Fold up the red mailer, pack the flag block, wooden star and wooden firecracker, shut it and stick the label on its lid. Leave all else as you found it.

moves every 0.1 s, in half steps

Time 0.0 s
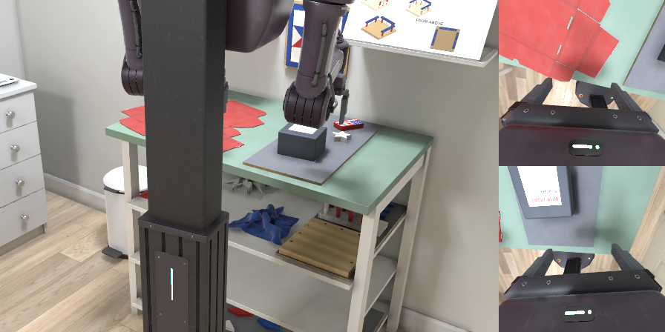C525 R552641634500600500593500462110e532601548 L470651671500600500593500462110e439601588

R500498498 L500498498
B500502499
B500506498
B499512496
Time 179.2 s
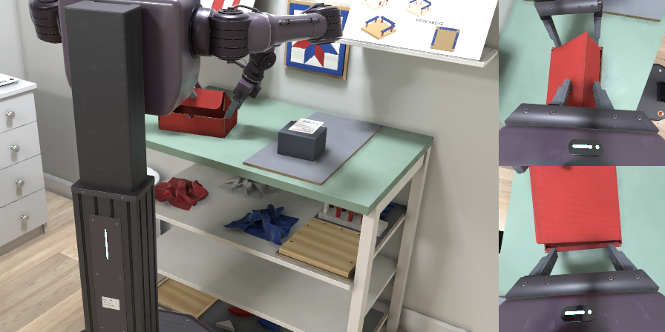C525 R489666710458590512527500596095e549577638 L461651709553585504474521406042e356563689

L501536510508498499500
L498532498527500495500
L497528490533500492500
L497524490533498490500
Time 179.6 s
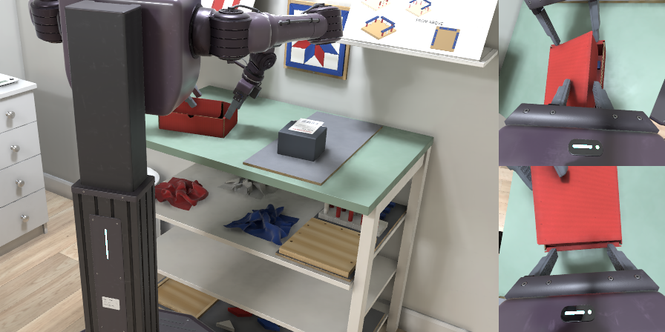C525 R489666710458590512527500596095e549577638 L461657708557580519476538411042e354568689

L498514496523498495500
L500506502508500499500
R501520494
hold
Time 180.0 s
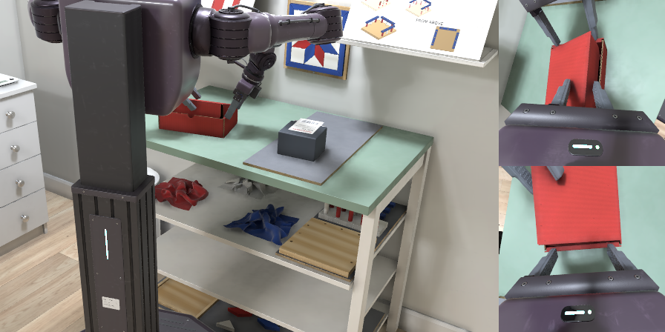C525 R489666710458590512527500596095e549577638 L460658707558578524476544414042e352570689

L502502504498500500508
L499500494488500503500
L494498483475502507500e512486503
L491498475469502510500e512480503
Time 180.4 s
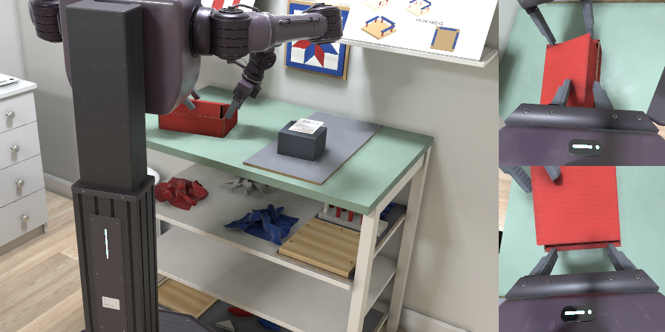C525 R489666710458590512527500596095e549577638 L459658705556582513474532409049e353568689

L491500471469502510500
L492514479481502506500
R501518494 L495530487
R501500494 L497538492
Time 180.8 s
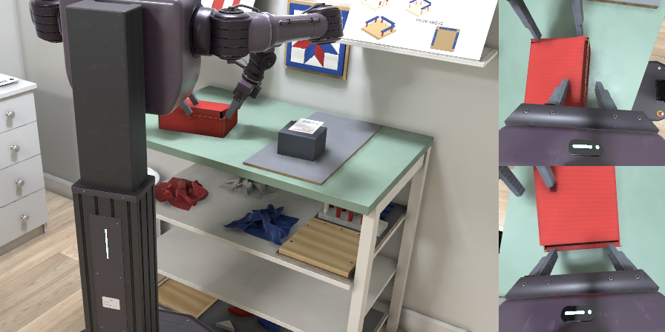C525 R489666710458590512527500596095e549577638 L458662701553585504473521406050e354569689

R501478492498500498500 L498536496
R504440482500498502500 L498528498
R510412467501498506500 L498516498
R521422442503498510500
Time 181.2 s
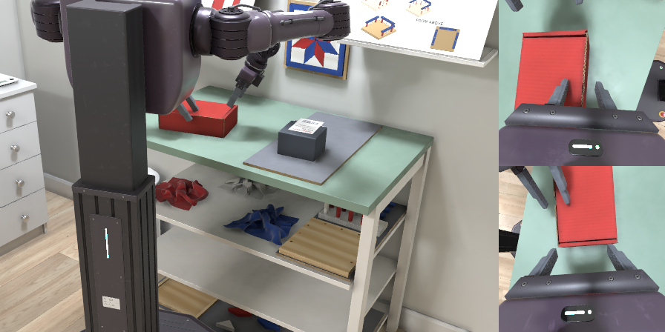C525 R491652705456589512526500597095e553573633 L458667701553584504473522406050e355572690

R530448419500498514500e546488415 L495500495
R535464410500498516500e542496400 L473470489494500499500e473482491
R535472406502498516500e537506394 L446442481490500497500e439466471
R536476404504498517500e530510385 L418450474491502495500
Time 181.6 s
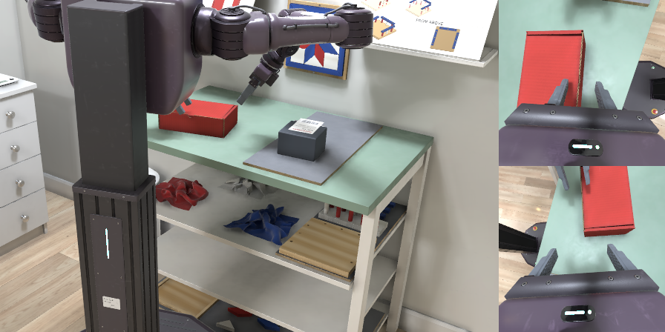C525 R499645685445583513525501597095e562572610 L450659699555584500473518405050e348568686

R534476403504498517500 L397478468489502493500
R533476405502498516500 L391492467487500492500
R535478406502498516500 L393498467487500490500
R539478406504498517500 L393500467487502490500e411532405
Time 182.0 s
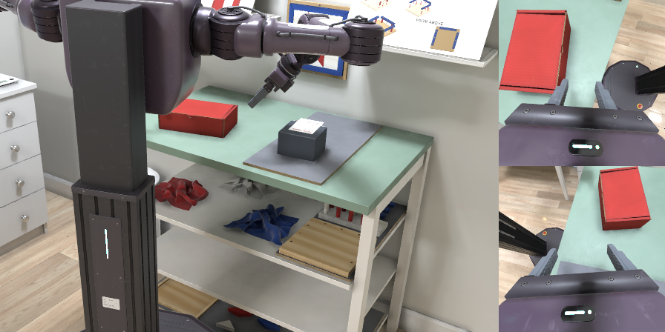C525 R507640664435575515524501597095e564575582 L427657692560580492473511404050e325570670

R540480404504498515500 L393502465487502490500e423530400
R537486406504500515500 L393500465487500490500e438526398
R532494415504500515500 L393498465489500489500
R520500448503500508500 L393502467489498489500
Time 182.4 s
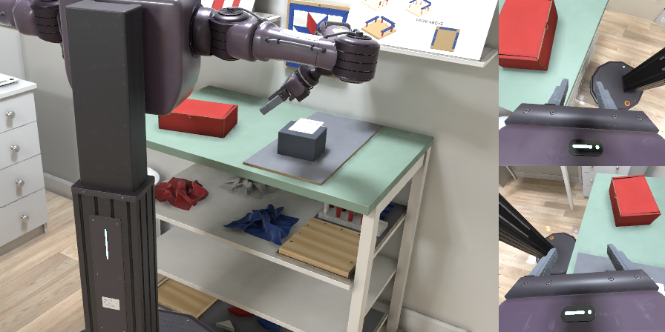C525 R515637645428567518524499597095e557578559 L403657684566574486474505403050e310576646

R508502483 L393502469489498491500
L393500471491498489500
L401500472491498489500
L438500480
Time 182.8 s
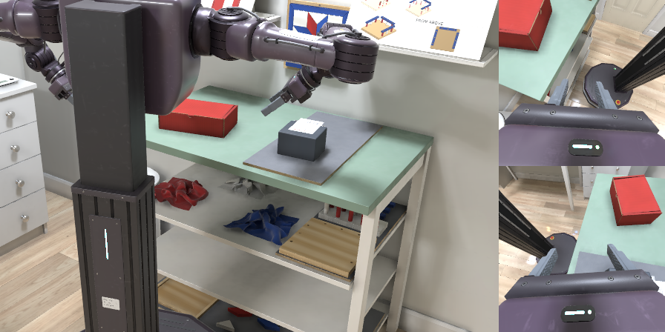C525 R515637645428567518524499597095e556578558 L381657678572567483477500403050e305580626

L479500491
L498500500500500500500
hold
hold
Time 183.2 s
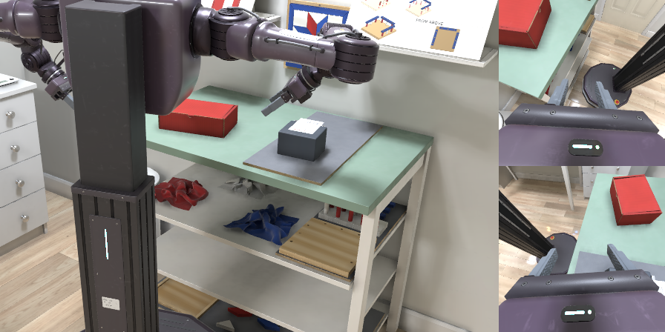C525 R515638645428567518524500597095e556578558 L381657678572567483477500403050e305580625

hold
R498498496
L498498498
L496498498
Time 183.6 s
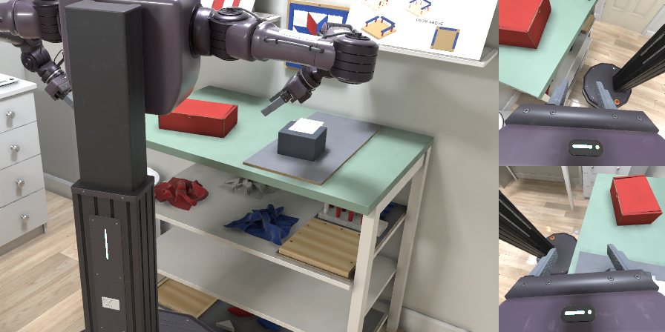C525 R515637645428567518524500597095e556578557 L380657678572567483477500403050e305580625

hold
hold
hold
B500500498
B500500493
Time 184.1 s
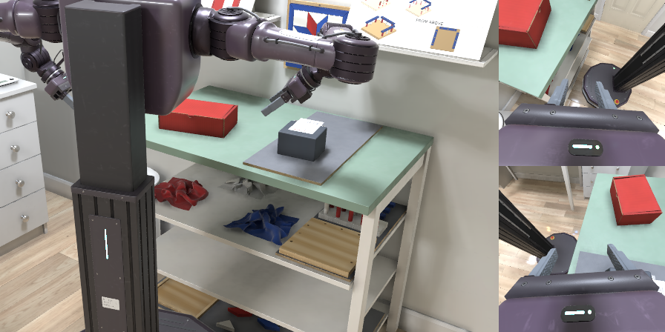C525 R515637644428567518524500597095e556578557 L381657678572567482476500403050e305580625

B500500485
B501499477
B501499469
B501499462
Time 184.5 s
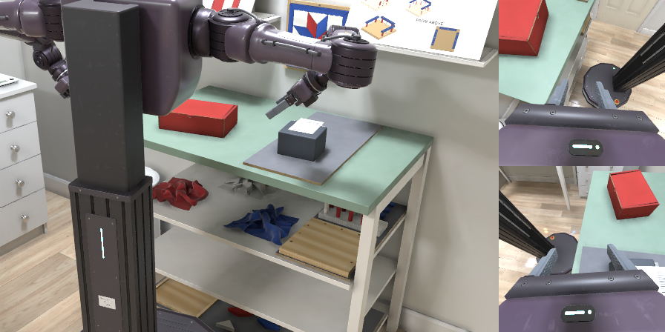C525 R520637638430567524532500595095e553578549 L388657682571567477469500405050e308580633

B500499455
B500499449
B501498443
B501498437
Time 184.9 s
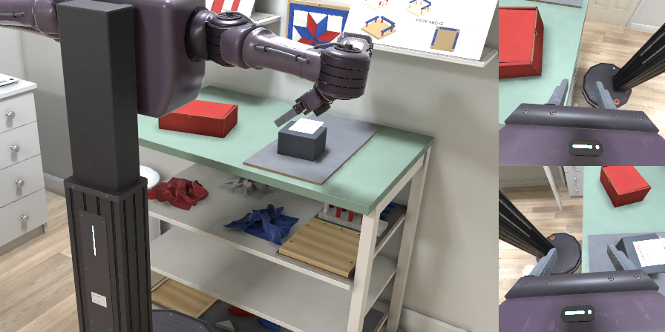C525 R527637622435567535547499588095e546578530 L405657688566567465453500412050e317580652

B501498433
B501498429
B501498425
B501498422
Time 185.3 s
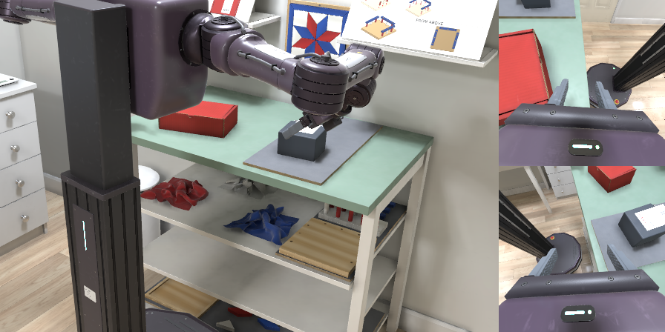C525 R533637600444567549566500575095e532578507 L429657691556567451435500424050e335580675

B501498421
B501498420
B501498419
B502498419
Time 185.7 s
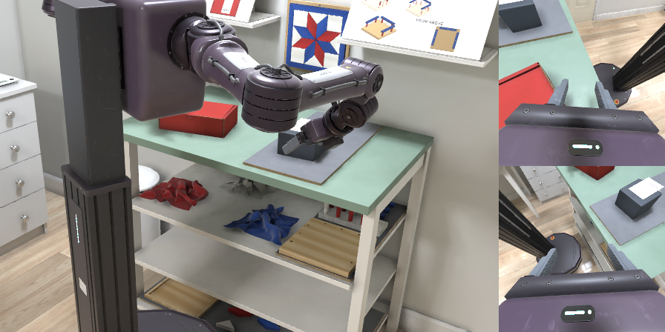C525 R534637574458567561582500557095e509578484 L455657689542567439418500443050e360580696

B502498420
B501498422
B501498425
B501498429
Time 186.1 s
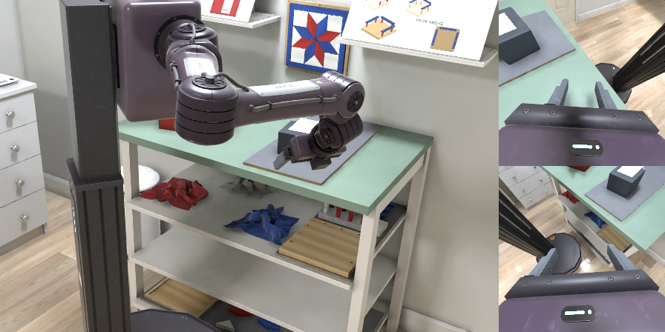C525 R529637550474567570594499535095e483578469 L479657680527567431407500464050e389580711

B501498433
B501498437
B501498443
B501499449
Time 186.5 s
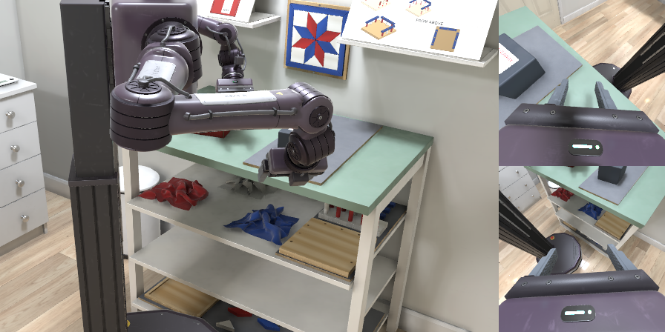C525 R521637533488567573599500517095e460578461 L497657669513567427402500482050e415580716

B500499455
B500499462
B500499469
B501499477
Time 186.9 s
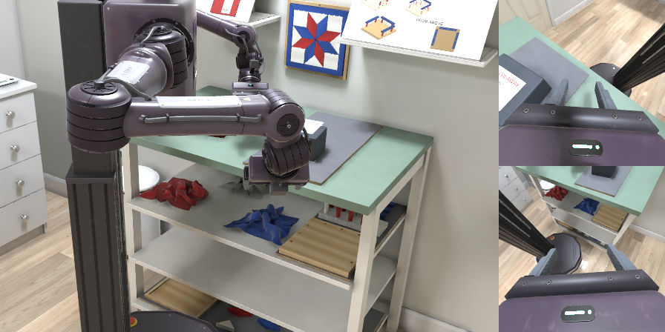C525 R514637523496567574600499506095e444578458 L505657662505567426400500493050e431580717

B501500484
B500500492
hold
hold
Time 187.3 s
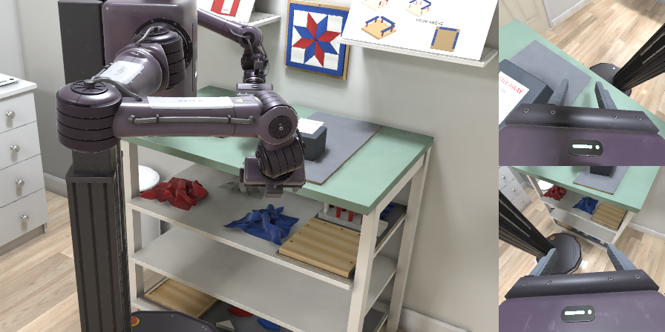C525 R513637521497567574600500504095e440578458 L507657660503567426400500495050e435580717

hold
hold
L504496502500502498495
L522484521496512485500
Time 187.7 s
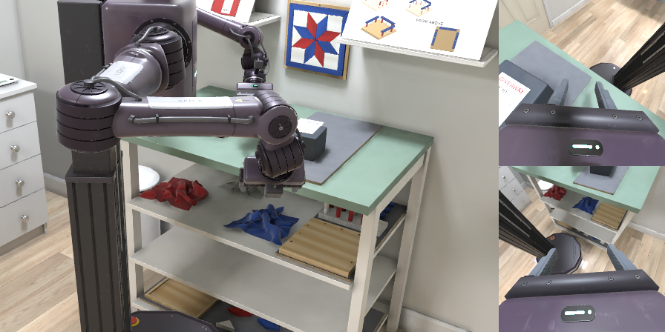C525 R513637521497567574600500504095e440578458 L508657661503567425400502497050e435580717

L541472541492524469500
L550476550489532456500
L552484553488536448500
L552486553489536444500
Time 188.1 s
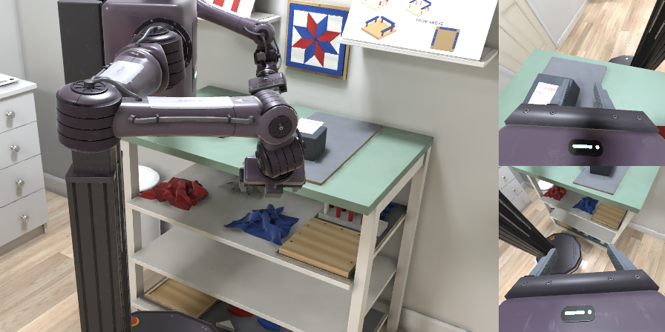C525 R513637521497567574600500504095e440578458 L520652672506558419409537520045e444578719

L550486552489536442500
L546490554489536440500
L546492554489534440500
L546496554489532440500
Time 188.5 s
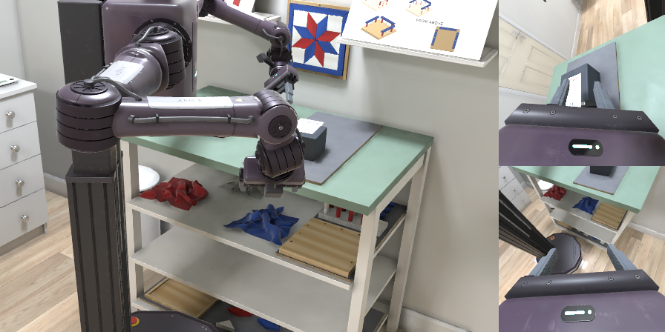C525 R513637521497567574600499504095e440578458 L531650684507547412442574535045e460577719

L548498552489530438500e606490476
L554500551489528436500e602488470
L557502545489526436500e593508467
L555512525489526436500
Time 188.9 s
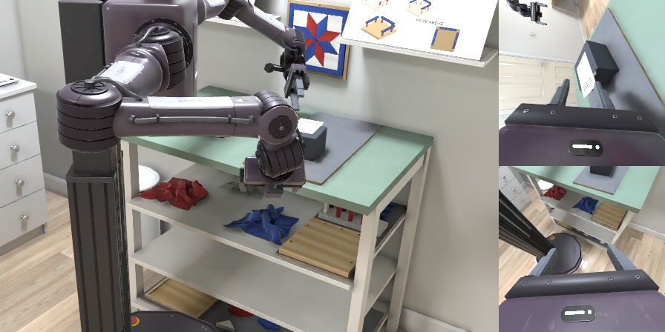C525 R513637521497567574600500504095e440578458 L544651695507535407491593535045e482576712

L554524504491522442500
L531518496494512465500
L506506497
L498500500500498496500
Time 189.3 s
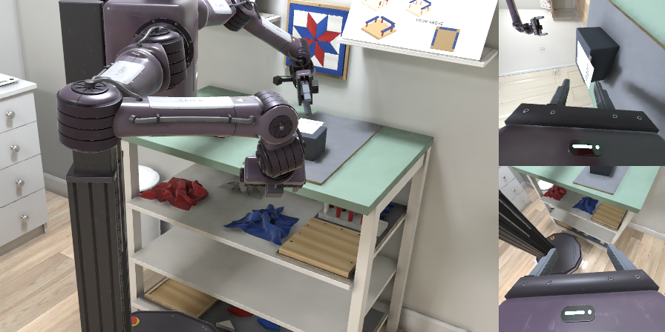C525 R513637522497567574600500504095e440578458 L550654694506530405514594531045e489584708

hold
hold
L498498498
hold
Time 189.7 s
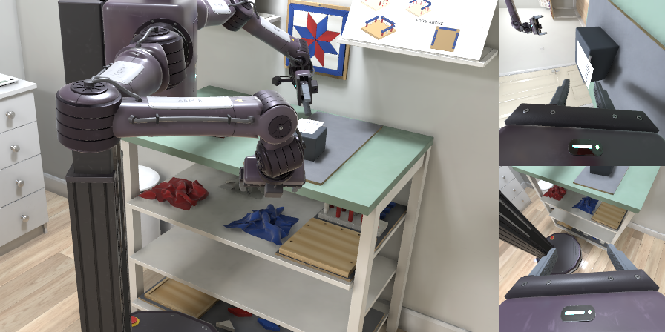C525 R513637521497567574600500504095e440578458 L550654694507530405514594531045e488584708

L501504488
L506518466
L508526451
L506524446
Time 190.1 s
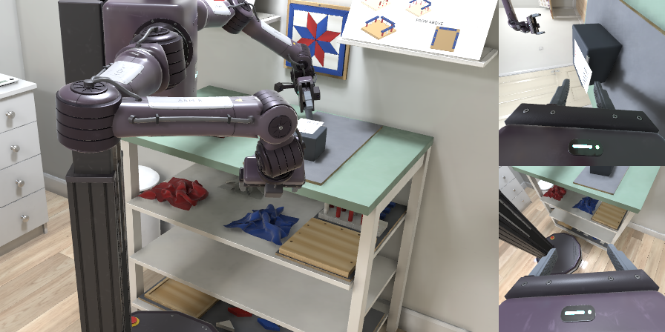C525 R513637521497567574600500504095e440578458 L551658687507530405514594531045e488586708

L503516458
L498506480
hold
hold
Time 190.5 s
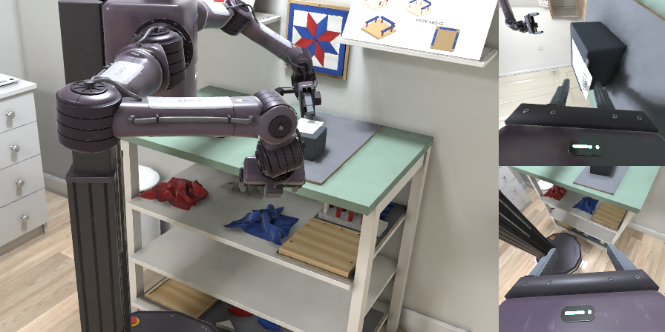C525 R513637521497567574600500504095e440578458 L552660683507530405514594531045e487587708

hold
L500498500500500500460
L498498500500500500460
L498498500500500500460
hold
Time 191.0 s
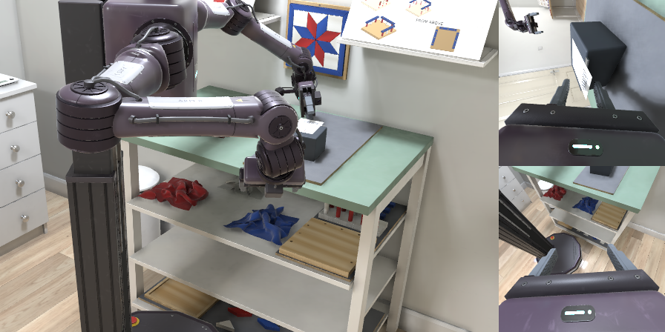C525 R513637521497567574600500504095e440578458 L552660683507530405514594531045e487587708

hold
L498498498500500500461
hold
hold
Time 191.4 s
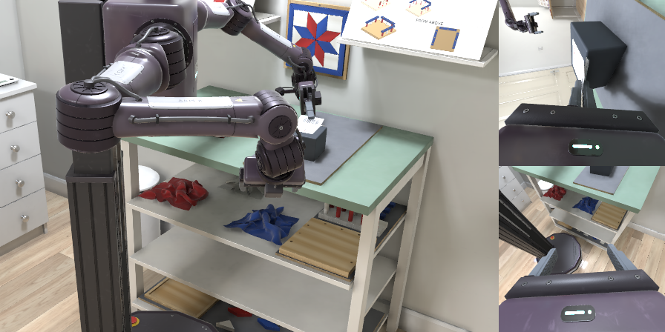C525 R513637521497567574600500504095e440578458 L552660683507530405514594531001e487587708

hold
hold
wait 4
L498494500
L496482500
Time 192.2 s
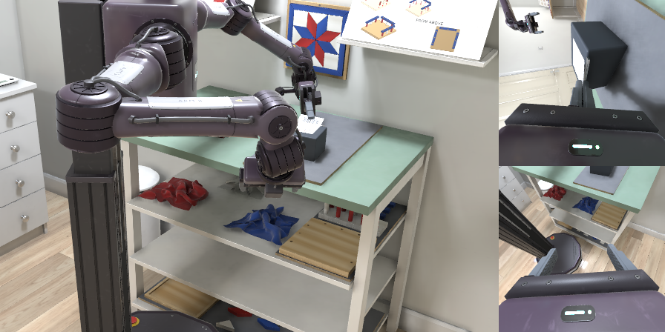C525 R513637521497567574600500504095e440578458 L552659683507530405514594531000e487587708

L496472500
L498470500
L498464502
L498454500
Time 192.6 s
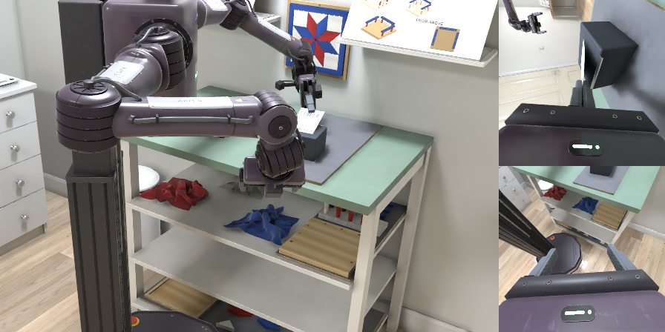C525 R513637521497567574600500504095e440578458 L552653682507530405514594531000e485583710

L498450500
L498448500
L498460500
L498480498
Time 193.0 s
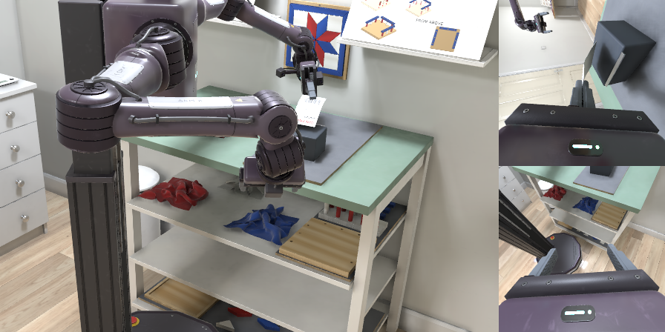C525 R513637521497567574600499504095e440578458 L552643683507530405514594531000e481577712

hold
hold
hold
hold
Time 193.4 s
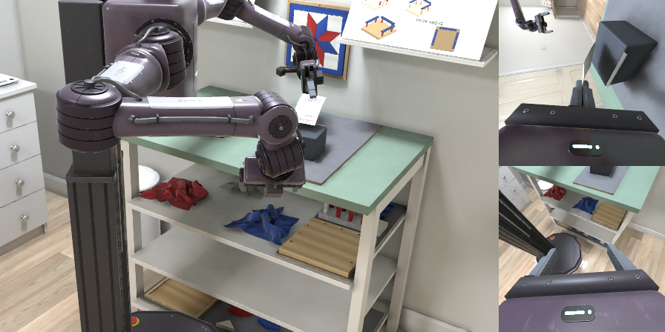C525 R513637521497567574600500504095e440578458 L552642683507530405514594531000e481577712

hold
L496496498
hold
L498498500
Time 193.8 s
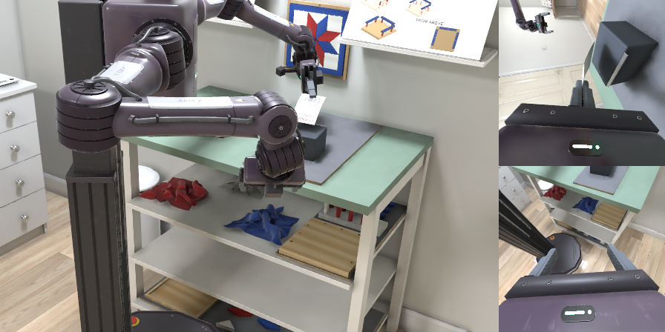C525 R513637521497567574600500504095e440578458 L552642682507530405514594531000e481577713

hold
hold
L489494454
L480488411500498500500
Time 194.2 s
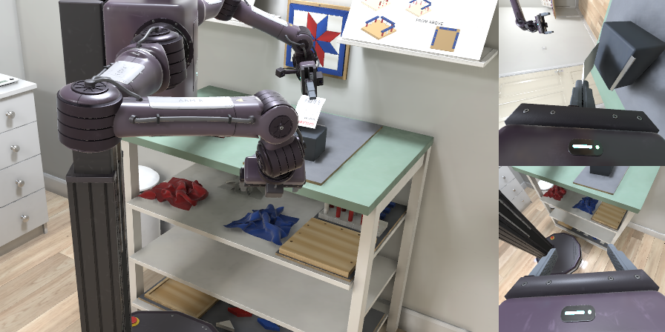C525 R513637522497567574600500504095e440578458 L551642675507530405514594531000e479578714

L482490401502490500500
L493494408506480501500
L511502409510468503500
L527510407510456503500
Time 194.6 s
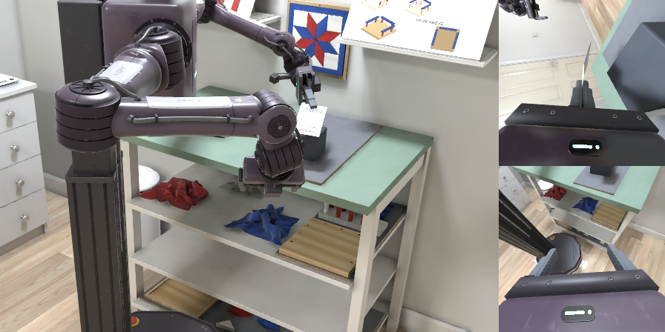C525 R513637521497567574600499504095e440578458 L551642654523536409506592538000e461582718

L541512406510450503500
L553508412510448503500
L558500416510448503500
L558492418512450503500
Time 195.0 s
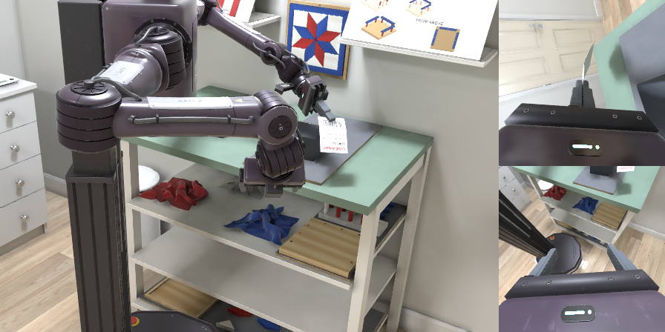C525 R513637521497567574600500504095e440578458 L562643635553544427488589544000e461584718

L556484420512450503500e560526485
L556478420512450503500e579530477
L556478422512450503500e599536462
L556480422512450503500
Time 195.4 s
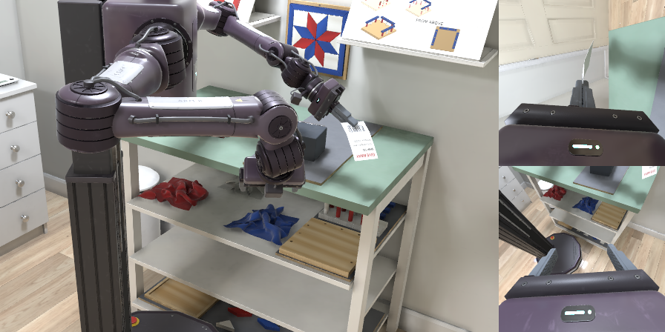C525 R513637521497567574600499504095e440578458 L575639618574551455468584544000e477590713

L555484424512450503500
L555488424512450503500
L553488424512452503500
L551488426512452503500
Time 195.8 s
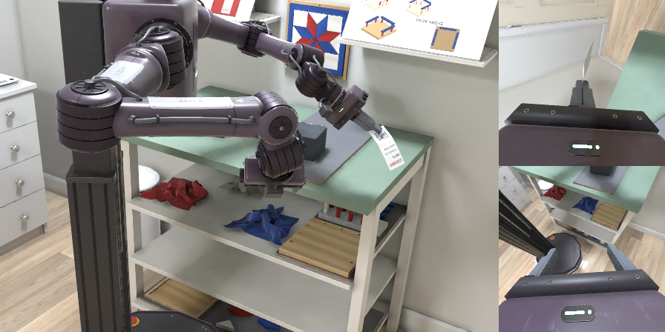C525 R513638521497567574600500504095e440578458 L588637601583555489451580536000e504600691

L547486423510458503500
L544484417508468503500
L538494416506480501500
L534510419504492500500
